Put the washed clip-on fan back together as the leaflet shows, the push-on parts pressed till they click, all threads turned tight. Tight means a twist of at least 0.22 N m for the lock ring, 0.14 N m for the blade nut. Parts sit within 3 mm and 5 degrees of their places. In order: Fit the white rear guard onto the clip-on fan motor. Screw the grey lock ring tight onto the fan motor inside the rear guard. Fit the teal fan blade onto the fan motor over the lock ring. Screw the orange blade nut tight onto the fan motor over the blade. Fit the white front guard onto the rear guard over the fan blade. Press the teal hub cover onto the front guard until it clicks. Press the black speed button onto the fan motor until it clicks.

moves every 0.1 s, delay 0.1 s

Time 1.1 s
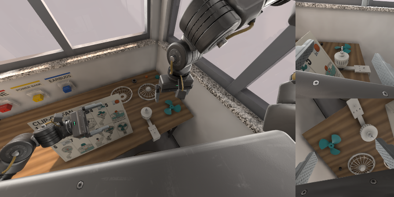C555 R526594312500600500401500484110e581499323 L450609300590507544542517411110e366616211 E491555

hold
B496500499
B484500497
B469500493
B455500490
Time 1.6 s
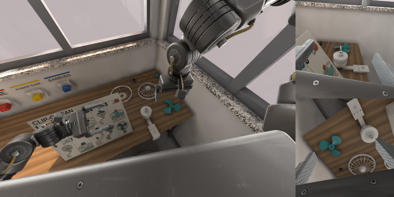C556 R526595311500600499401500484110e581499322 L450609299590507544542517411110e367615210 E491555

B445501487
B441501486
B442501487
B448500491
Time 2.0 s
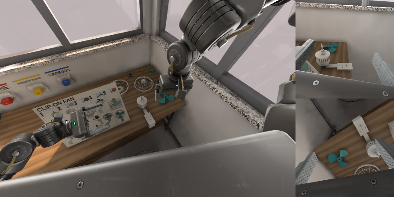C555 R525594312500600500401500484110e580499327 L450609300590507544542517411110e366616214 E491555

B459500492
B473500494
B488500495
B498500494
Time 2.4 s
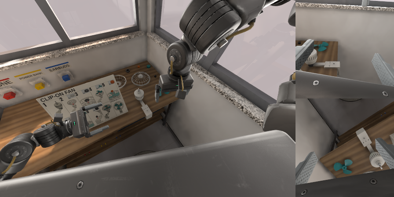C555 R526594312500600501401500484110e581499325 L450609300590507544542518411110e366616213 E491555

B501500485
B500500472
B500500460
R503499496 L503498497 B500500451
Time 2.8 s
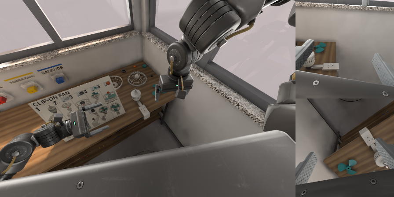C555 R526594312500600500401500484110e581499323 L450609300590507544542517411110e367616208 E491555

B500500442
B500500434
R500500502 L500501502 B500500427
B500500422
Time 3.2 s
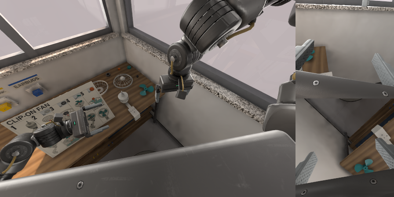C555 R526594312500600500401500484110e579499324 L450609300590507544542517411110e367616207 E491555

B500500419
B500500419
B500500419
B500500421
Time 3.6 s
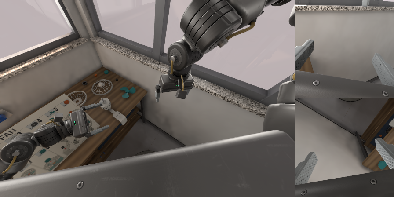C555 R526594312500600500401500484110e578499325 L450609300590507544542517411110e367616207 E491555

B500500424
B500500430
B500500438
B500500447
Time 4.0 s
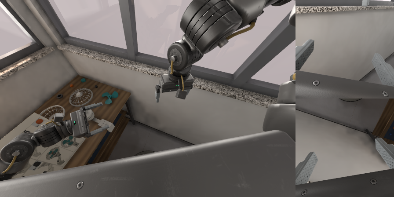C555 R526594312500600500401500484110e579499324 L450609300590507544542517411110e367616208 E491555

B500500457
B500500466
R499500500 L499500499 B500500478
R499500500 L499500499 B500500490
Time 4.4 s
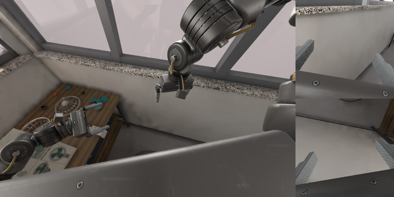C555 R526594312500600500401500484110e581499323 L450609300590507544542517411110e367616210 E491555

hold
hold
B500500500 E505499
E525495
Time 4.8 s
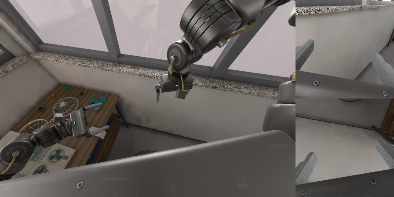C555 R526594312500600500401500484110e582499323 L450609300590507544542517411110e367616211 E491555

E556488
E591480
E618475
E631472
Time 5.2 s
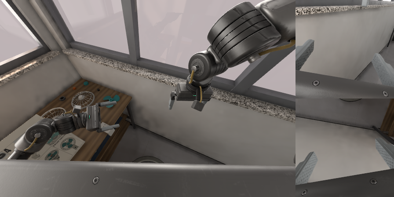C552 R545595303500600500400500509110e601500299 L468610309598507521519517403110e366617243 E505552

E627473
E608477
E574484
hold
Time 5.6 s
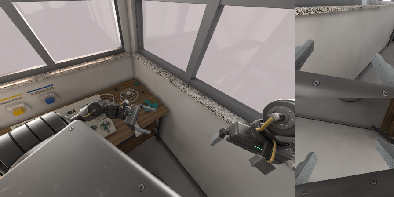C546 R575598270500600500418500557110e623503239 L512612314595507470469517406110e390619306 E534546

hold
hold
hold
hold
hold
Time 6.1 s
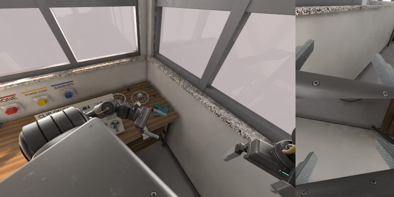C545 R578598263500600500423500564110e623503228 L519613312592507461461517410110e398620316 E540545

L499500501
L496501506500497501500
L492503515501494503500
L484506529501487506500
L477509543501480509500
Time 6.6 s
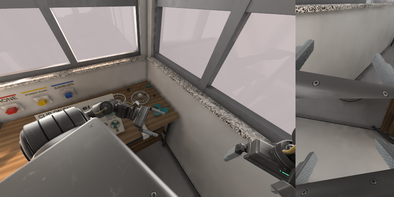C545 R578598263500600500423500564110e623503228 L517614316594510467466517408110e395618316 E540545

L472512551501473512500
L470513555500469514460
L468515557498466515460
L468515556497465515460
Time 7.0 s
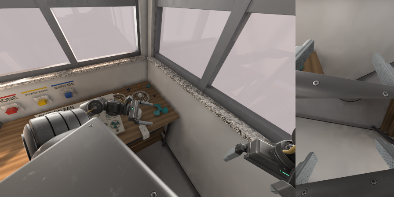C545 R579598263500600500423500564110e623503228 L506618337596526503500514401110e384610309 E540545

L468516554495465516460
L468516550493465515460
L468517549491464514460
L469516545490465512460
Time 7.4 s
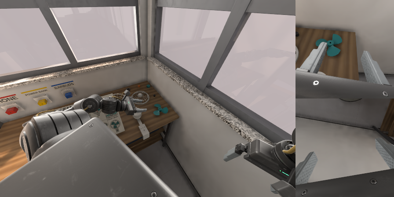C545 R578598263500600500423500564110e623503228 L493625358577547543544511411058e380605308 E540545

L472513539490469510500
L476512533491474508500
L479511528492477507500
L480510524492479505500e520462545
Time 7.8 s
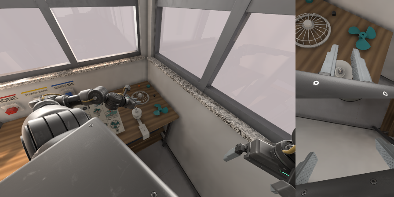C545 R578598263500600500423500564110e623503228 L482631373548563561575507434026e382592325 E540545

L479509523492480504500e523479535
L481509521492482503500
L482509521492482503500
L481511522491481503500
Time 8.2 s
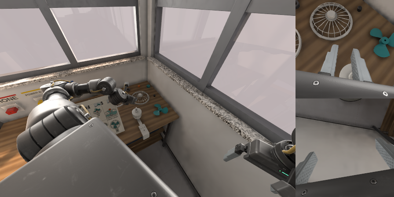C545 R578598263500600500423500564110e623503228 L475634383528571564589506455026e391582340 E540545

L481512524490479502500e527497523
L480513525489477501500e523479524
L475515530488473501500e520474523
L470518536486469500500e520481519
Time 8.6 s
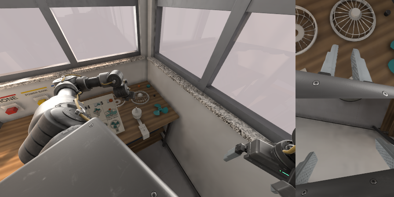C545 R578598263500600500423500564110e623503228 L466639393507580559599504483026e401580349 E540545

L468522540485467498500e520487516
L468524541485467496500e520490514
L471523539488471495500e518491512
L475521535490476495500e519494511
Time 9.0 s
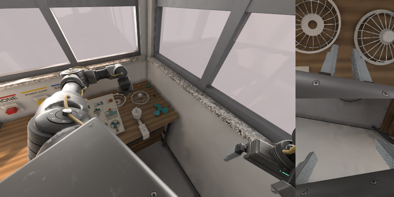C545 R578598263500600500423500564110e623503228 L453648409487591539596502528026e409574355 E540545

L482515526494484496500
L489510517497491497500
L495506508499496499500
L499502503
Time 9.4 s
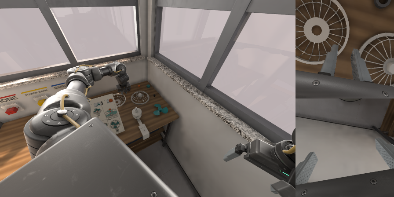C545 R578598263500600500423500564110e623503227 L446654419485595528588500548026e415573359 E540545

L501500501500500500500
hold
hold
hold
L499505503
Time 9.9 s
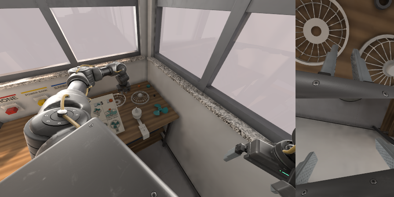C545 R578598263500600500423500564110e623503228 L446654420484595528588500548026e416573359 E540545

L497512508
L496523513
L496531515
L497531511
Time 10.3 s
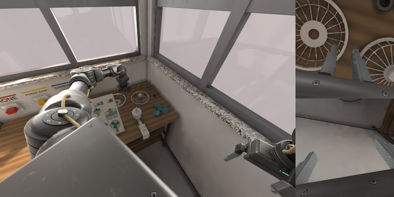C545 R578598263500600500423500564110e623503228 L445659423484595528588500548026e418575360 E540545

L498525505
L499519501
L500514499
L500507499
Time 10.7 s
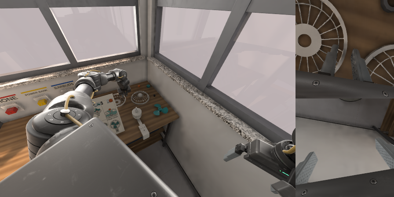C545 R578598263500600500423500564110e623503227 L444670425484595528588500548026e423581360 E540545

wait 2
L500500500
hold
L500500500500500500474
hold
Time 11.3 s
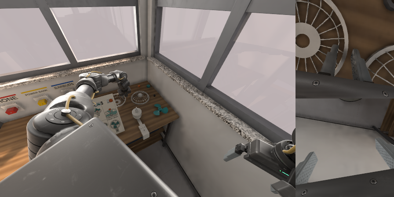C545 R578598263500600500423500564110e623503228 L444672425484595528588500548026e423582360 E540545

hold
hold
hold
hold
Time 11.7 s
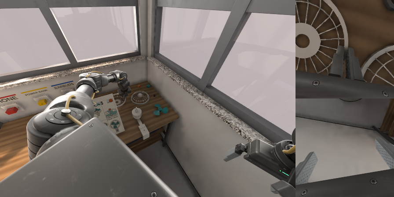C545 R578598263500600500423500564110e623503228 L444672426484595528588500548006e423582360 E540545

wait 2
L500494500
L501488500
L502483501
L505482502
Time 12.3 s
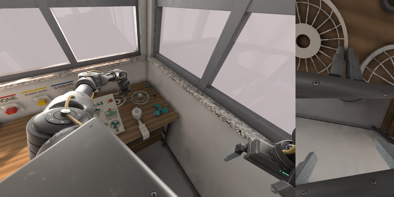C545 R578598263500600500423500564110e623503227 L445669425485595528588500548006e423581360 E540545

L510486504
L515491506
L517496508500501500500
L516498508500503500500
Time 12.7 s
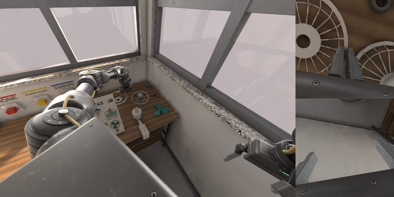C545 R578598263500600500423500564110e623503228 L449664428485595528588500548006e425579361 E540545

L514500507500505500500
L512500506500507501500
L511499508500506500500
L509499510501505500500
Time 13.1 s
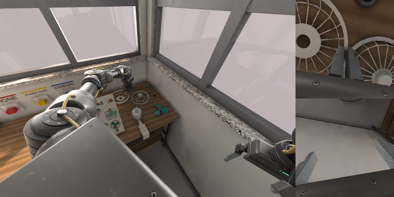C545 R578598263500600500423500564110e623503228 L455664431486595529591500541006e431579363 E540545

L505500514
L500500516
L499499511
hold
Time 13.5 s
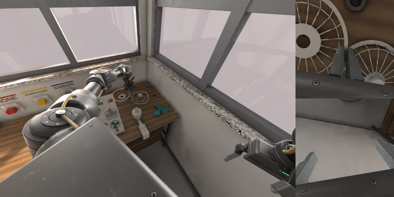C545 R578598263500600500423500564110e623503228 L456664436488595530592500538006e437579364 E540545

L499499500
hold
hold
L501494499
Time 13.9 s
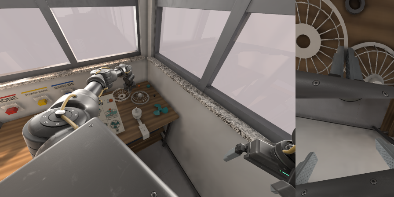C545 R578598263500600500423500564110e623503228 L456664437488594530592500538006e438579364 E540545

L503486498499501500500
L505472495499503500500
L506461492500505500500
L507452489500507500500
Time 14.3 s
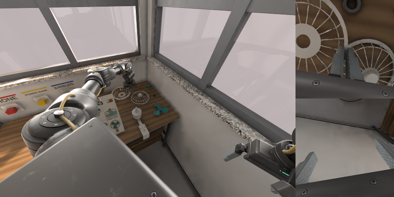C545 R578598263500600500423500564110e623503227 L457656435489595530593500536006e436576364 E540545

L508449486500508500500
L510447484499509500500e482468499
L510449481499510500500e484465499
L510450477499510501500e484462498
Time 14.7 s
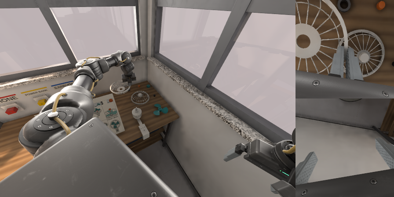C545 R578598263500600500423500564110e623503227 L461636430492595532597500524006e427566364 E540545

Re500500500 L510452474500511501500e484462495
L511453470499511500500e484459493
L511456466499511500500e485456491
L510461462499510500500e485458489
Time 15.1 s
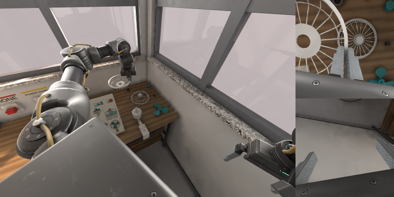C545 R578598263500600500423500564110e623503228 L465617419497594533600500509006e420551362 E540545

L510465458499510500500e485461487
L510471454499510500500e487467487
L510476450499510501500e488471487
L509483447499510501500e489476488
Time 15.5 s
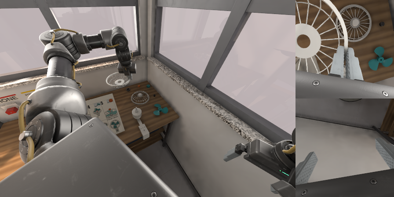C545 R578598263500600500423500564110e623503228 L469603402502594533600500495006e414535357 E540545

L508490447499509501500e492483491
L507498450499507500500e494488493
L506502457499506500500e498489495
L504504470e500490497
